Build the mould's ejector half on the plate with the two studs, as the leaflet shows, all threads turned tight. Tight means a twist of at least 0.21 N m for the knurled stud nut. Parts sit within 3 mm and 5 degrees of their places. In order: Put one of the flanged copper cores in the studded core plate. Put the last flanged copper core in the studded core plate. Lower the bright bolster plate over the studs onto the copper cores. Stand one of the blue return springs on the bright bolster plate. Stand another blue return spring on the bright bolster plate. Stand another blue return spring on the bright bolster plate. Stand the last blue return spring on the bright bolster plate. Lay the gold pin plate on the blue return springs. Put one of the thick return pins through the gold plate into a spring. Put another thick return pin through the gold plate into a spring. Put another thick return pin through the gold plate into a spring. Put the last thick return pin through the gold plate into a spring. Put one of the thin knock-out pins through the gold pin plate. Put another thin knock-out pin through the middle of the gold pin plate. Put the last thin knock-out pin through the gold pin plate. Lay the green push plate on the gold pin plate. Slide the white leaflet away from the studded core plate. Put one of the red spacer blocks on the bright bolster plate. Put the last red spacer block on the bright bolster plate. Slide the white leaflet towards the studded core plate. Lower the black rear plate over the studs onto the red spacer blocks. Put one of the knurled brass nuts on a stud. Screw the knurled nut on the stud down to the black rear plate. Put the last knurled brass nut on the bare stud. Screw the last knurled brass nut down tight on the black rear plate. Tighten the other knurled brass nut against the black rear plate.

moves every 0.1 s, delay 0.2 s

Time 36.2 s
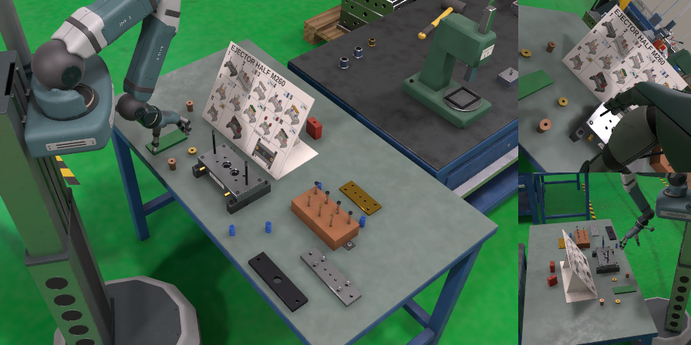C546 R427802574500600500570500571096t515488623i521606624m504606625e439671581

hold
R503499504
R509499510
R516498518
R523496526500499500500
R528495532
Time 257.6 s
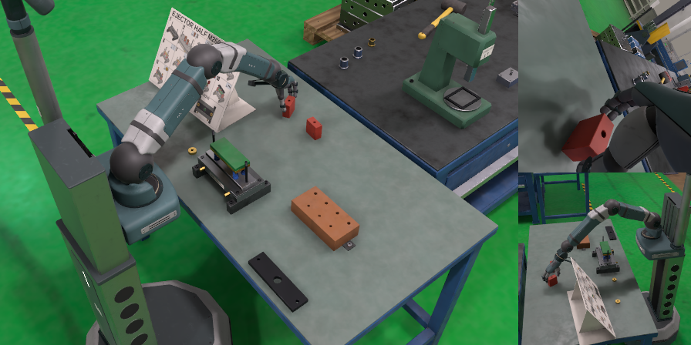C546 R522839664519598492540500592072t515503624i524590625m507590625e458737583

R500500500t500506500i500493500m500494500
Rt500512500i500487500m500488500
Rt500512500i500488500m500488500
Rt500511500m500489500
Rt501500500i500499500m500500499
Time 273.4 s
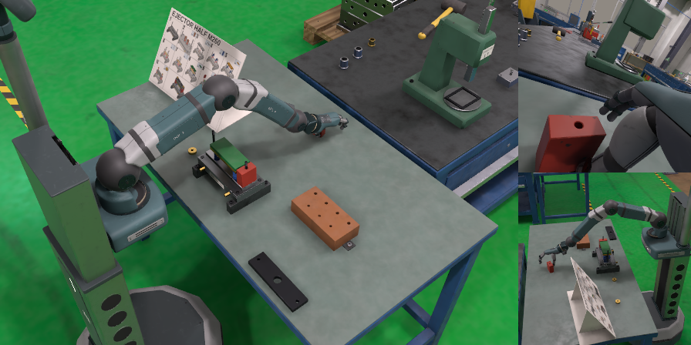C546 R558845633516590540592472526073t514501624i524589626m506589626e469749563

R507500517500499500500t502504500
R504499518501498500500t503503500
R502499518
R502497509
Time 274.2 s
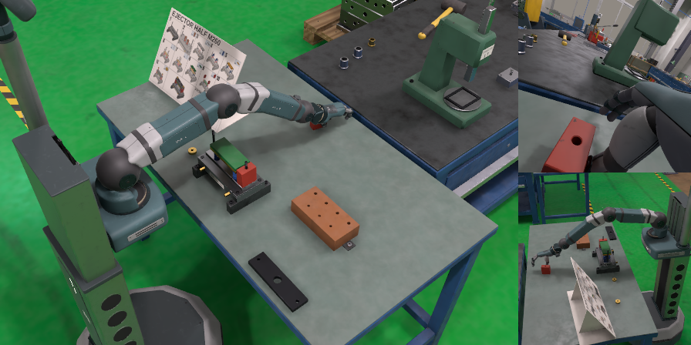C546 R563843644515590540591471529068t516506624i524589626m506589626e470758567

R499465499t498498500
R496468500498499501500
R491475501495497503500t499498500i499502500m500501500
R485486502491496505500
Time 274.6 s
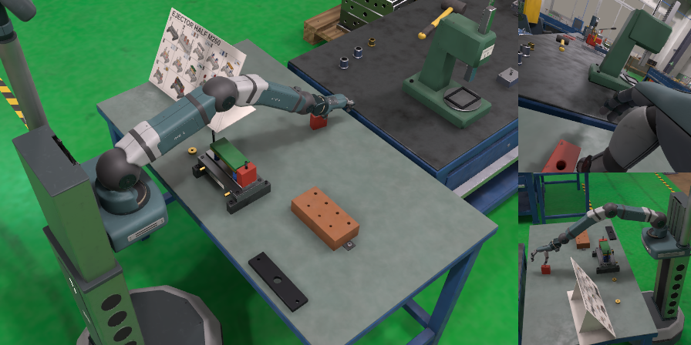C546 R563832643516590540591471529069t516505624i524589626m506589626e468750565

R480494502489494507500i500501500
R477499503488493507500
R477501503488492507500
R478505503488492507500
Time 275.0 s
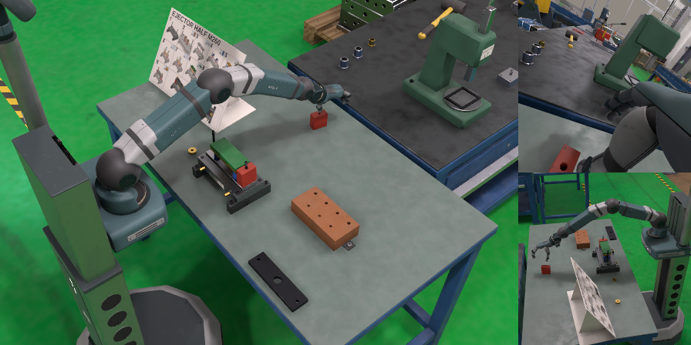C546 R557825643508595531591480536072t515504624i524590626m506590626e465743565

R481509502489493507500
R486514501493496505500
R492515501496498503500
R497510500
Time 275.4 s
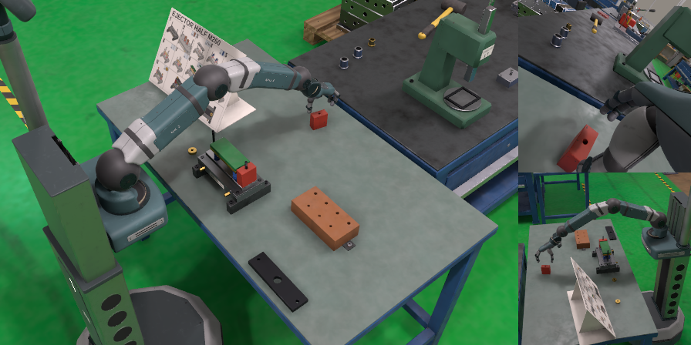C546 R548828644496599515588496548072t515503624i524590626m506590626e463743567

hold
R500500500
R500500500
hold
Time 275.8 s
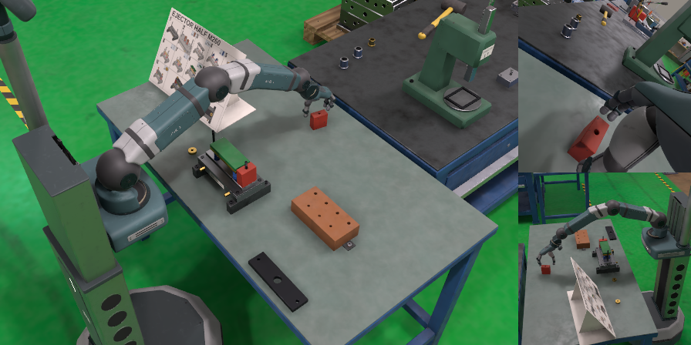C546 R546832644493599511587500550072t515503624i524590626m506590626e464745568

R502502501501502500500
R504505502503504501500
R506508502504506502500
R507511503505507502500
R505515502
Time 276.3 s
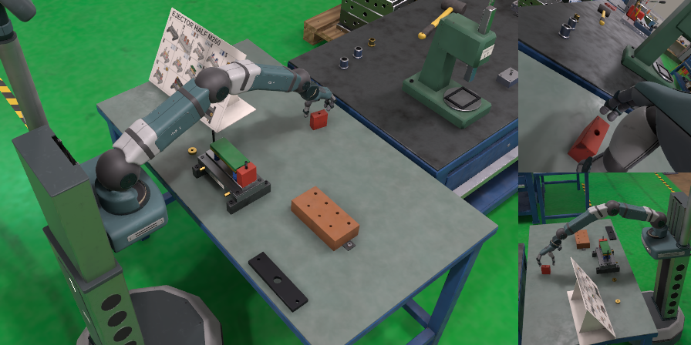C546 R546833644493599514588500547072t515503624i524590626m506590626e464746568

R502516501
R500512500
R500504500
hold
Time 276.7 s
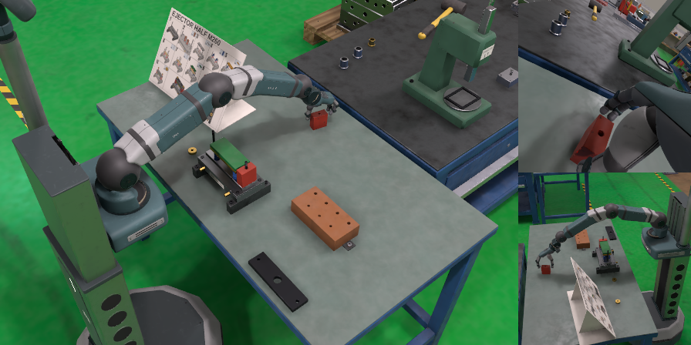C546 R548838645492598518591500542072t515503624i524590626m506590626e466751569

Rt500507500i500495500m500494500
Rt500513500i500489500m500488500
Rt500512500i500489500m500488500
Rt500511500i500489500m500489500
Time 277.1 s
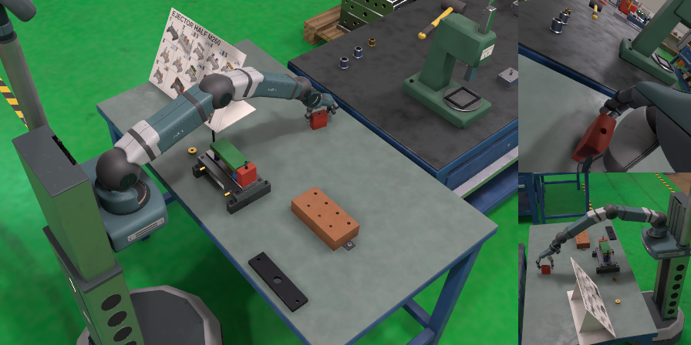C546 R548839645492598518591499542065t515507624i524587626m506587626e466752569

Rt501500500i500501500m500500499
Rt500504500i499501500m500499499
hold
R500500500498498500500t500507499i500496499m500496499
R500500501497495499500
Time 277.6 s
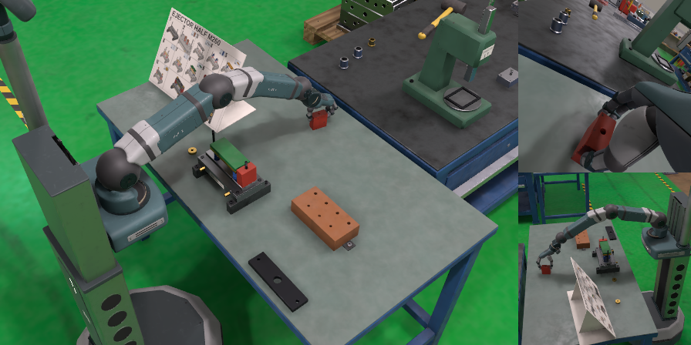C546 R548839645492598518591499542054t515513625i524582626m506581626e466752569

R500500501496494498500m500495499
R499499501496494498500
hold
hold
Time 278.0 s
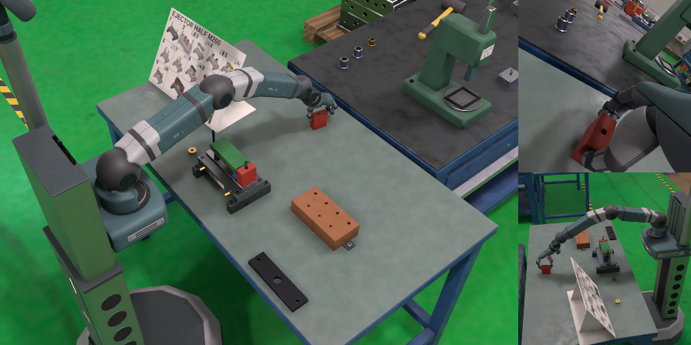C546 R548839645493599514588500547052t515514624i524581625m506581625e466753569

hold
Rt501513499i499494500m500493499
R500498500t502522496i499489499m500488497
R500492500t502527495i499487499m500486497
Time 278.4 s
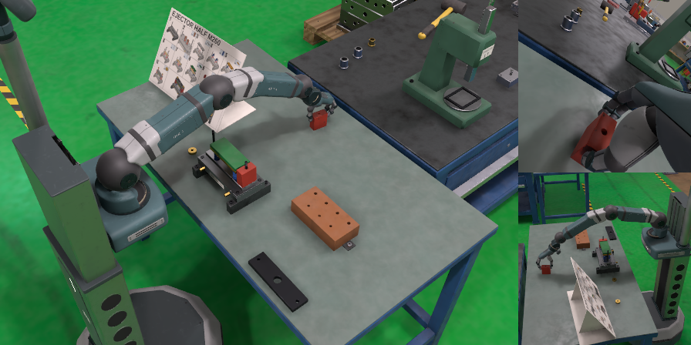C546 R548839645493599512587500549052t515514624i524581625m506581625e466753570

R500484500t503527494i499486498m500485496
R500475500
R500472499
R501478499t502527494
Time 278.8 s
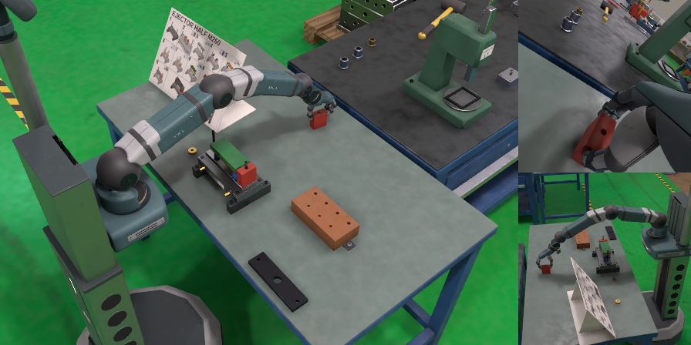C546 R548837645493599512587500549050t515515624i524580625m506580625e465752569

hold
hold
hold
B499500500
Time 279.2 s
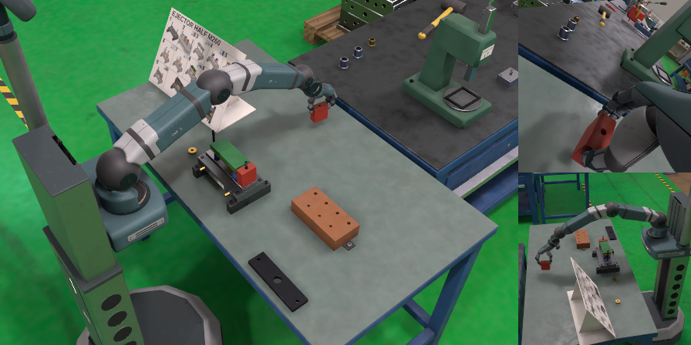C546 R548830645493599512587500549050t515515624i524580625m507580625e464748568

B490500500
B475500500
B460500499
B455500499
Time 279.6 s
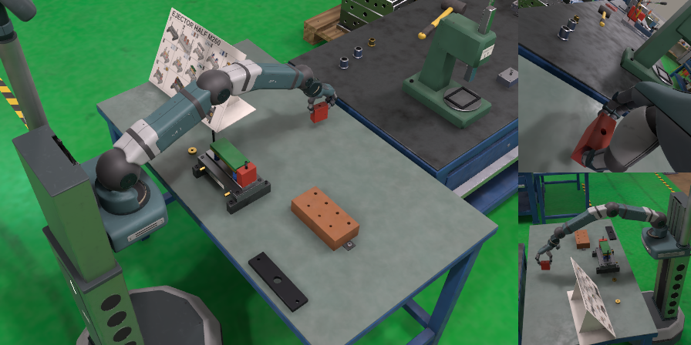C546 R548830645493599512587500549050t515515624i524580625m507580625e464748568

B461500499
B476500500
R501499501
hold
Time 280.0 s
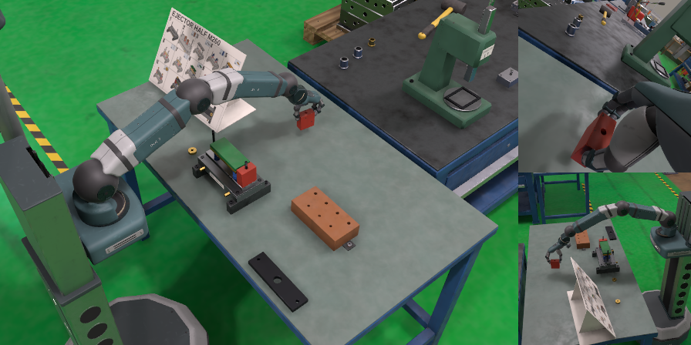C546 R534829634493599512587500549050t515515624i524580625m507580625e451748558

hold
hold
hold
hold
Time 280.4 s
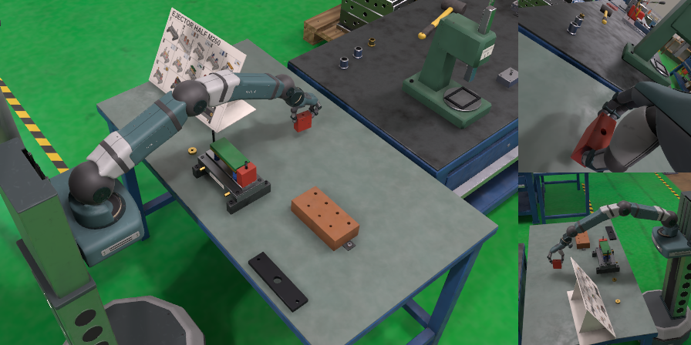C546 R533830633493599512587500549050t515515624i524580625m507580625e449748556

hold
R498490499
R496482498
R489476495
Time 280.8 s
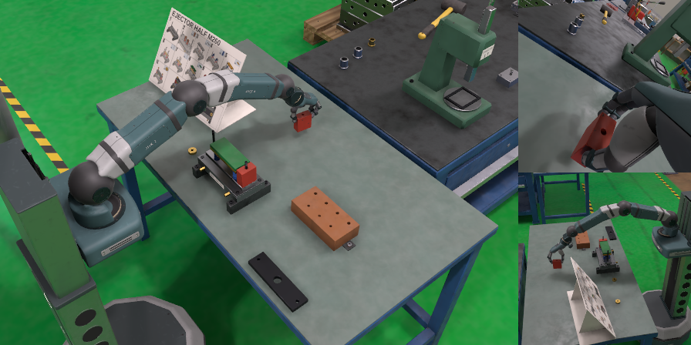C546 R533830633493599512587500549050t515515624i524580625m507580625e449748556

R480475492500499500500
R470476488500498500500
R464478485500498500500
R460479483500498500500
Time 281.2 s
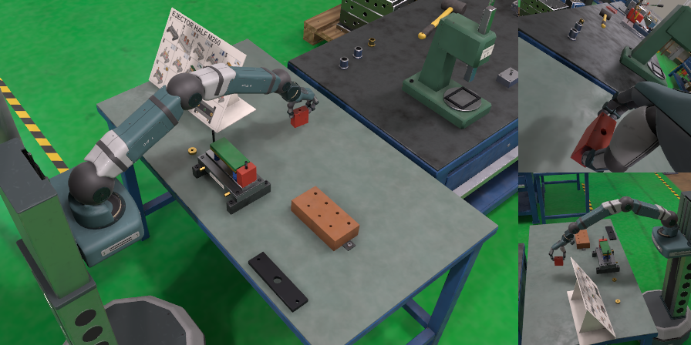C546 R528823631493599512587500550050t515515624i524580625m507580625e446739554

R459479483499498500500
R458479482499497501500
R459479481
R459479479500498501500
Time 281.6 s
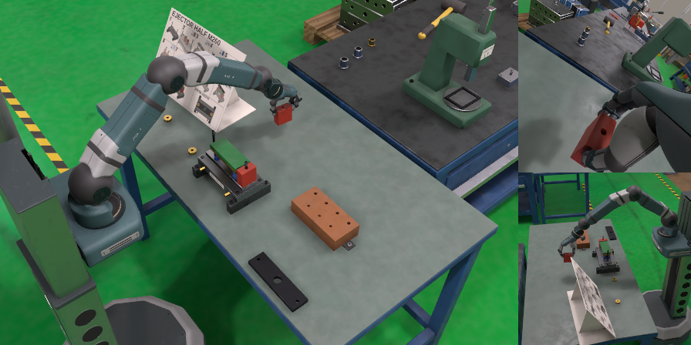C546 R513815625493599512585499552050t515515624i524580625m507580625e436721548

R459479479500498500500
R459479479499497500500
R460478479499497501500
R461478478499498501500t503527494m499486497
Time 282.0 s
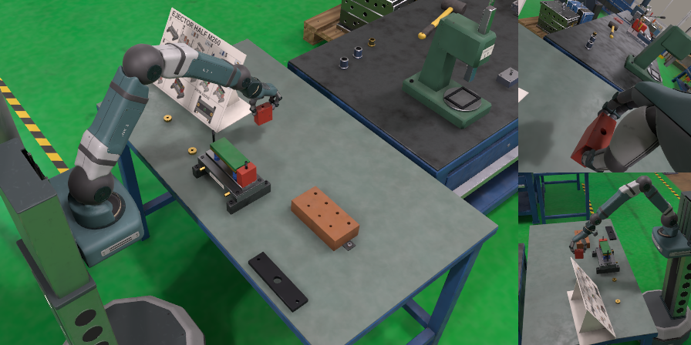C546 R496807616493599512584499555050t515515624i524580625m507580625e424707540

R461478477500498501500
R461479476500498500500
R462479476499498500500
R464479476499498501500
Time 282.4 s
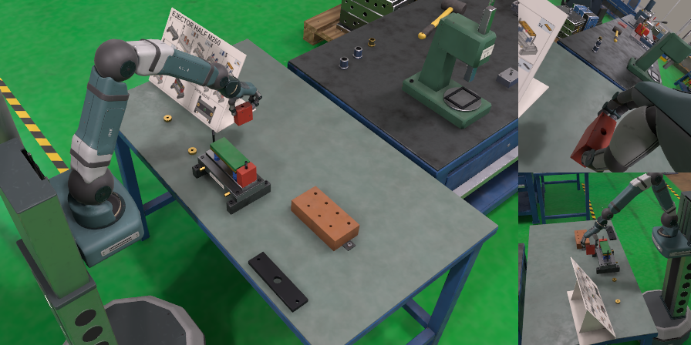C546 R480799607493599512582499557050t515515624i524580625m506580625e411698529

R467481477499498501500
R471487480
R477495484500498500500
R486505491
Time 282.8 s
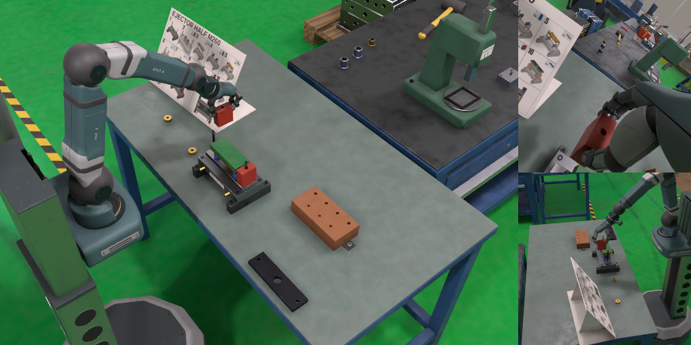C546 R465791597492599511580500560050t516515624i524580625m506580626e398692517

R493511496
R498508499499500501500
hold
hold
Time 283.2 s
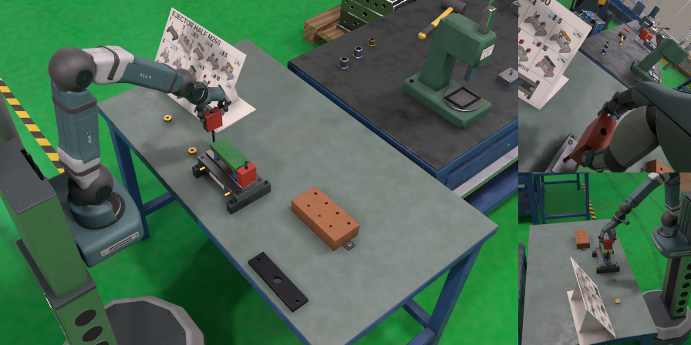C546 R459793592492599511579499561050t516515624i524580625m506580626e393691512

R500498500
R500501501500499500500
R499503501499498499500
R499504500
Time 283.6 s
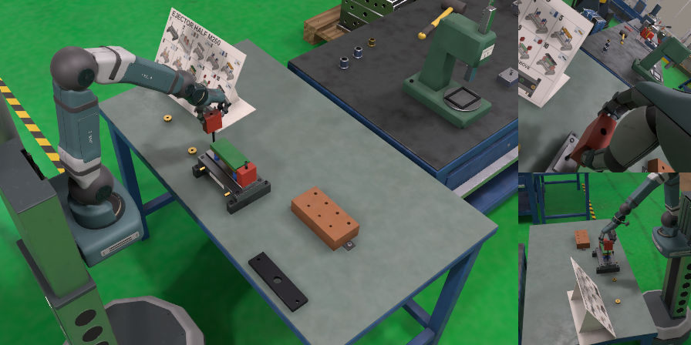C546 R459794592492599510579500561050t516515624i524580625m506580626e394691513

R499503500
R500503500
R500504500
R500503499
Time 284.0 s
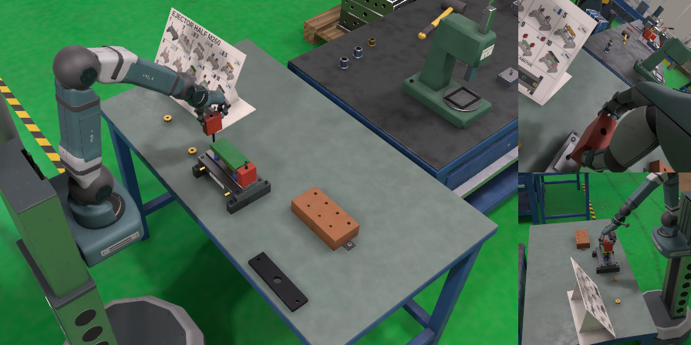C546 R458796592492599509578500563050t516515624i524580625m506580626e395691514

R500501499
hold
hold
R500504499
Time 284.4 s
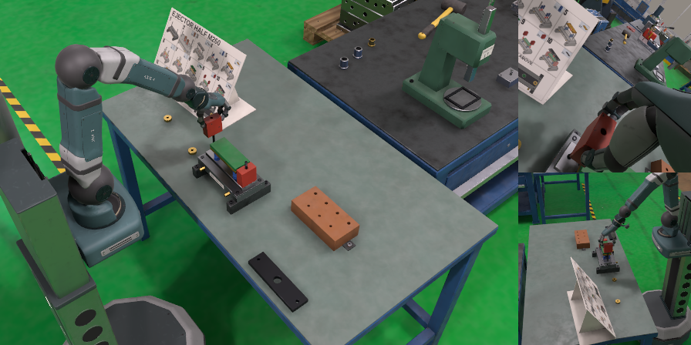C546 R458798592492599509578500563050t516515624i524580625m506580626e396692515

R500512499t501528494
R500521499
R500527500
R500529499
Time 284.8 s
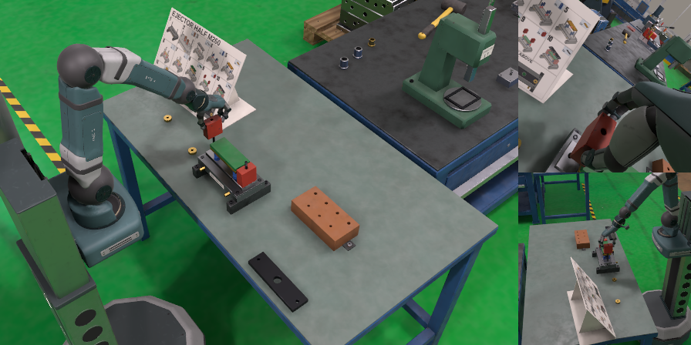C546 R458801592492599509578500563050t516515624i524580625m506580626e397692516

R500529499
R500524499
R500518500t501521496i500490499m500489497
R500509499t500507499i500497500m500496499
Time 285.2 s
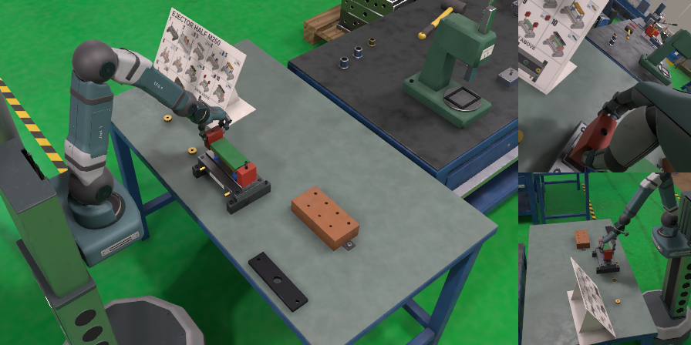C546 R458813592492599509578500563050t515515624i524580625m506580626e404694524

R500502499t500499500i500501500m500501500
Rt500497500i500503500m500503500
Rt500495500i500505500m500505500
Rt501492500i500508500m500507500
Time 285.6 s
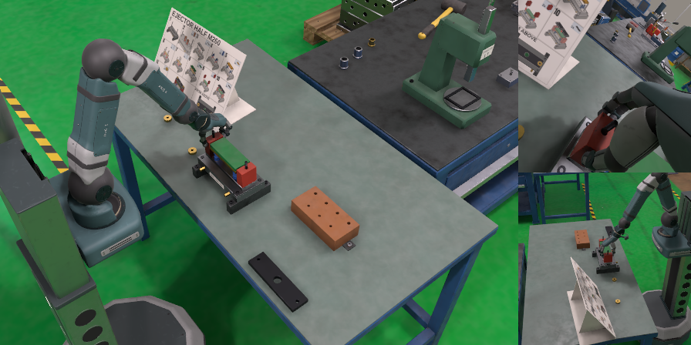C546 R459818592492599510578500562053t514513624i524581625m506581626e407696527

Rt501495500i500504500m500504500
Rt501498500i499500500m500501500
Ri500498500
Rt500501500i500499500
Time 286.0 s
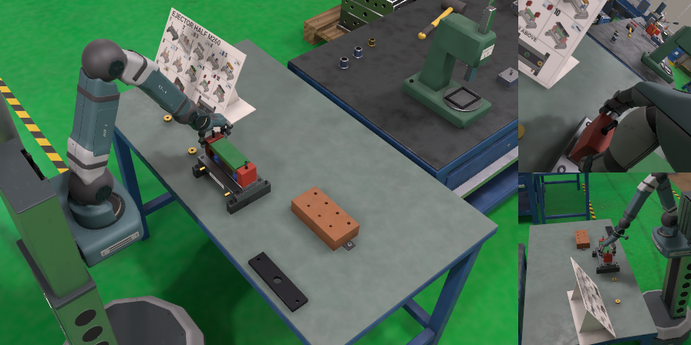C546 R458818592492599509578500563066t515506624i524588625m506588626e407696527

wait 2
R500496500
R500490500
R500484500
R500478500
R502468505
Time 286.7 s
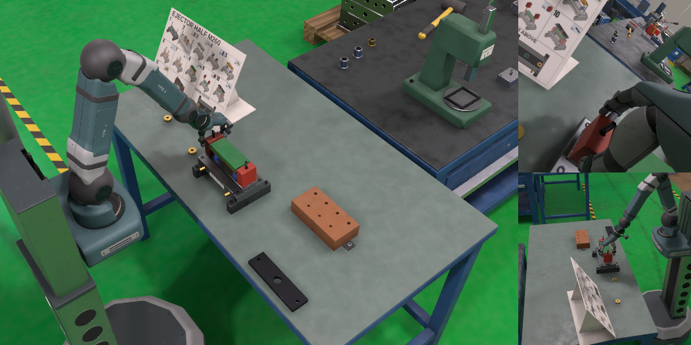C546 R459816592492599510578500563065t515507624i524586625m506587626e406695526

R505461511500500501500t500506500i500494500m500494499
R508463522499499502500t500512500i500488500m500488499
R512470532499499502500t500501500i500499500m500499500
R515475541499499503500t500509500i499497500m500497500
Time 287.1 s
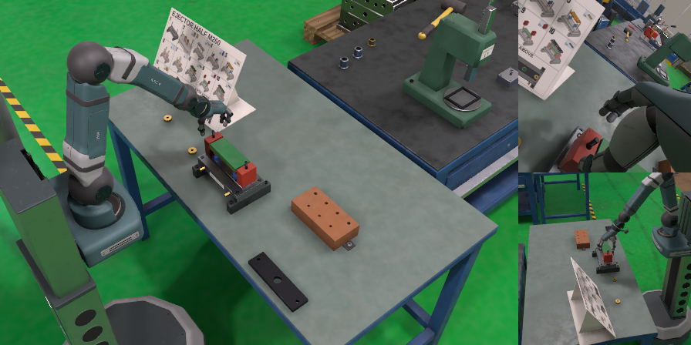C546 R459804594492599510578500563062t515508624i524585625m506586626e400693520

R516477545499499503500t500503500i500496500m500495500
R514478547499499503500i500495500m500495500
R513479548500499503500t500501500i500499500m500499500
R512479549500499503500t500513498i499494499m500495499
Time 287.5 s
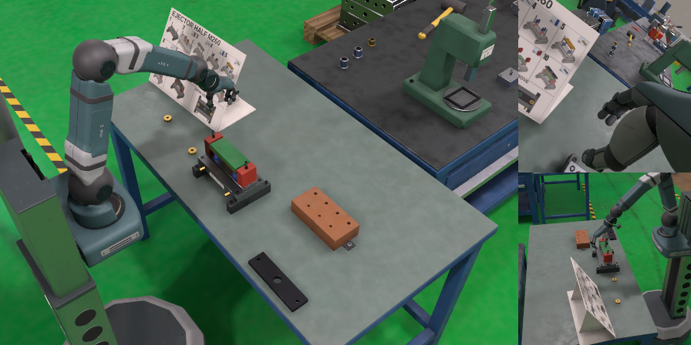C546 R465793609488599508577505564046t515518624i523578626m506578625e404695525

R511479549499499503500t500501500i500498500m500498500
R510479549499499503500t500505499i500496499m500496499
R509479550500499502500t500495500i501502500m500501500
R508478550500499502500t500496500
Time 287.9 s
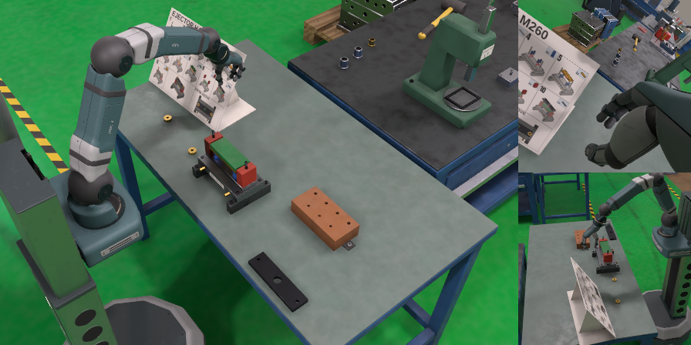C546 R470784629483598506576510565034t515524624i523573625m506573625e411700537

R506478550499499502500t500496501
R505480548499499502500
R504483545500499502500
R503492539
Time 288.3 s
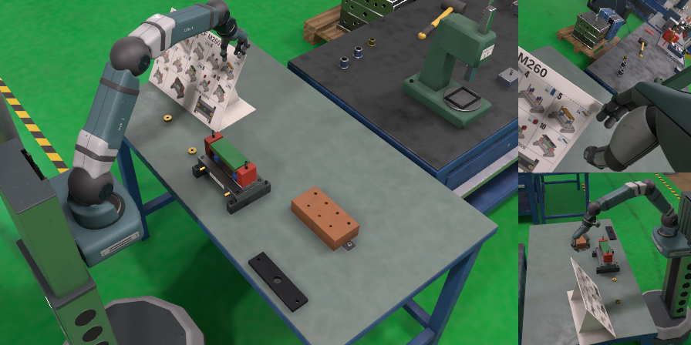C546 R473775649479598503574514566039t515520624i524574625m506574625e417711552

R502504532500500501500
R501514520500500501500
R500518510
R500511502
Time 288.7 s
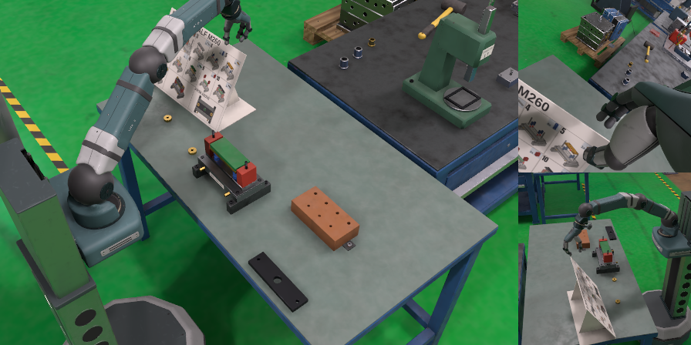C546 R474772665476597502573517567040t515519625i524574625m506574625e423730567

hold
hold
R500500500
R500501500
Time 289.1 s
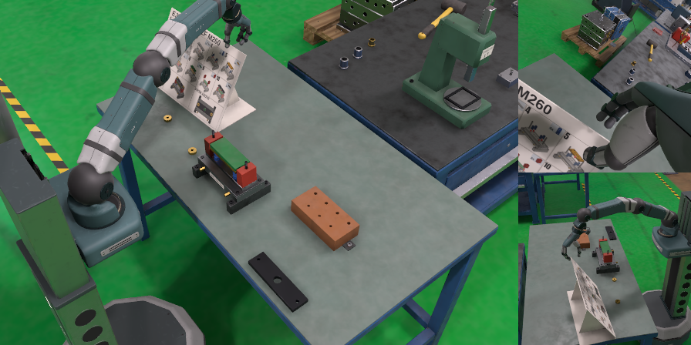C546 R474778668476597502573517567040t515519625i524574625m506574625e424733569

R500508500
R501516501
R502521501
R502520501
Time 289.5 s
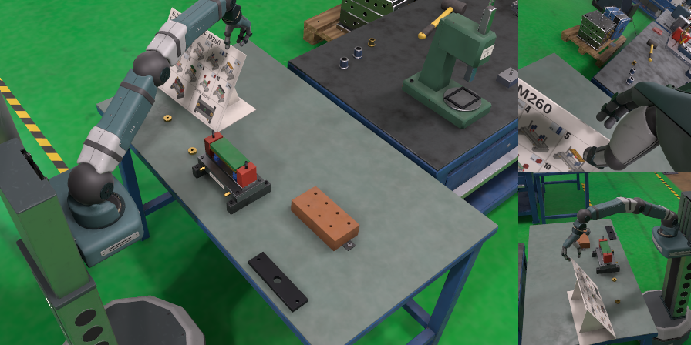C546 R474780668476597502573517567040t515519625i524574625m506574625e424732568

R501513501
hold
hold
Rt500506500i500496501m500496501
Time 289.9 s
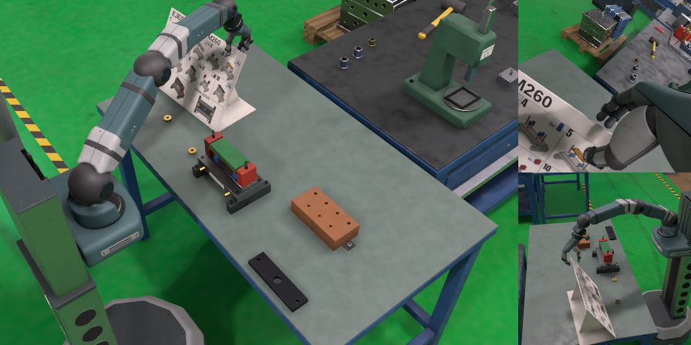C546 R475786669476597502573517567040t515519625i524574625m506574625e424733569

hold
Rt500506500i500495500m500495500
Rt500505500i500493500m500494500
Rt500505500i500493500m500494500
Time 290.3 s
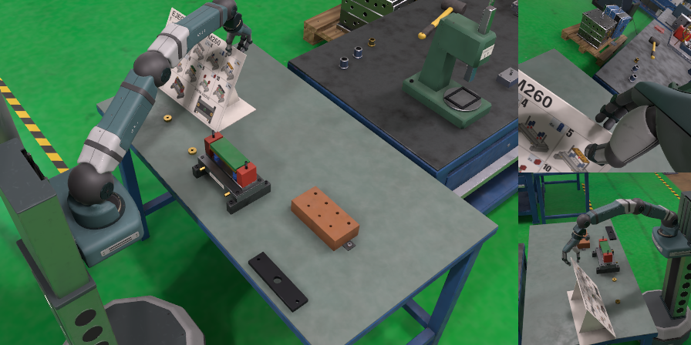C546 R475786669476597502573517567032t515524625i524571626m506571626e424733569

Rt500505500i500493500m500495500
Rt500505500i500493500m500494500
Rt500504500i500493500m500494500
Rt500505500i500493500m500494500
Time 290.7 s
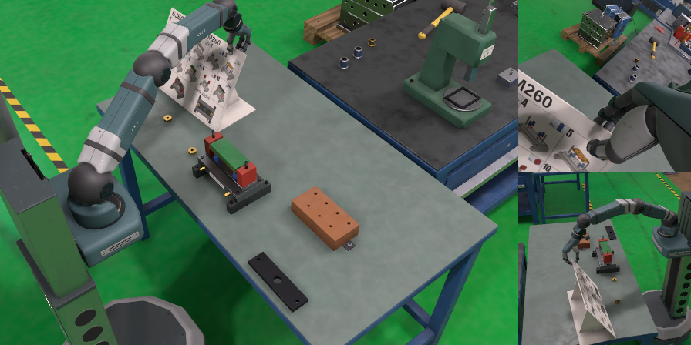C546 R475786669476597502573517567018t516530625i524563626m506564626e424733569

Rt499505500i499498499m500494500
Rt499505500m500494500
Rt500505500m500494500
Rt500506500i500501500m500495500
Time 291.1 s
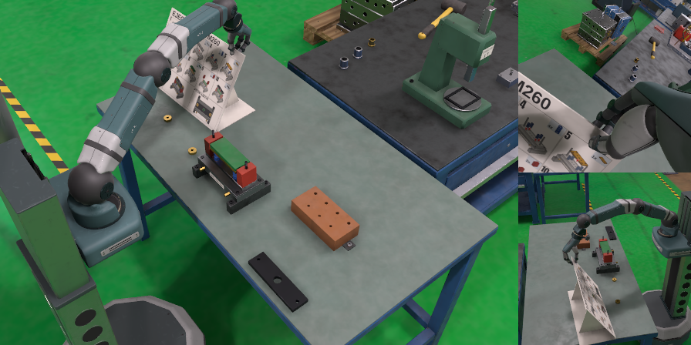C546 R475786669476597502573517567006t515536625i524557626m506556626e424733569

Rt500503499m500498499
Rt500505498i500498500m500497498
Rt501509497i500496499m500495497
Rt501510496i499495498m499494496
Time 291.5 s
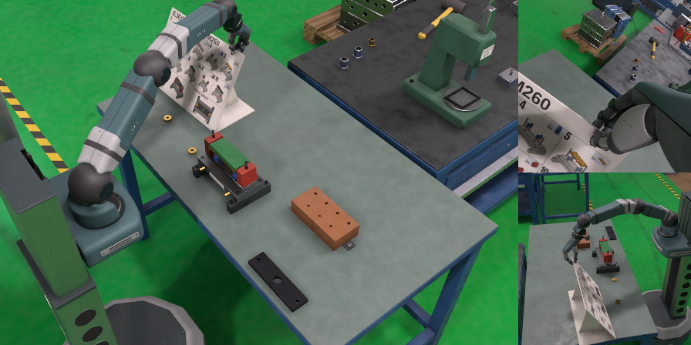C546 R475786669476597502573517567002t515539625i524558625m506554626e424733569

hold
Rt501510497i499496499m499492497
Rt501510497
hold
R501499499
R504499497499499499500
R509499494
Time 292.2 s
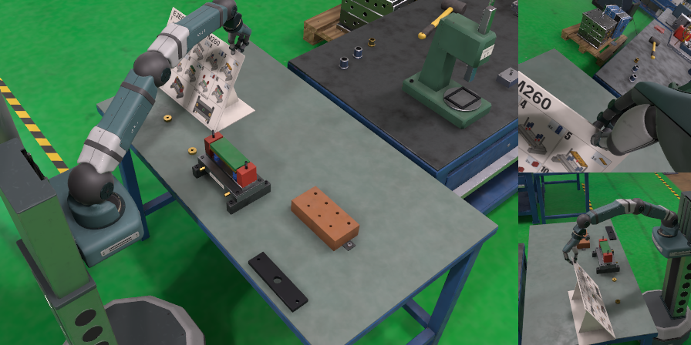C546 R475786669476597502573517567000t515540624i523555625m506553626e424733569

R515499490499499499500
R519498487498499498500
R522498484498499498500
R524498481498499498500
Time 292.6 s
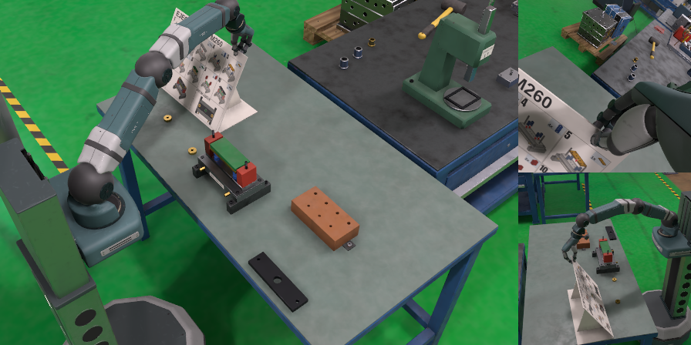C546 R478786666477597500572517567000t515540624i523555625m506553626e426733568

R523499479498499498500
R523499479498499498500
R523499479498499498500
R523499478498499498500
